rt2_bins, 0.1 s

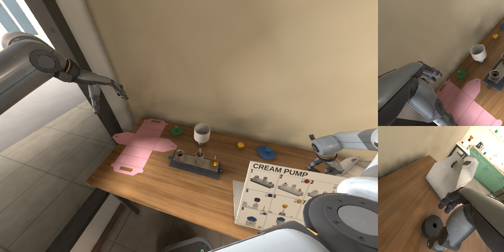R 290 -778 868, 1 0 -100, -51 -86 0, 66, tips 17 6 123, 27 88 125, 6 88 124, -13 40 67. L 602 177 1235, 0 0 -100, -71 70 -1, 96, tips 17 13 122, 29 -106 123, 6 -107 125, -18 -107 121. Base. Camera 130 -19 1504, 71 -17 -69, -23 -97 0

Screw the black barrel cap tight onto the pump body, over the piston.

0 128 128 122 128 128 128 100 128 126 128 128 128 128 128 128 128 128 128 128 128 128 128 128 128 128 0 128 128 128 128 128 128 128 128 128 128 128 128 128 128 128
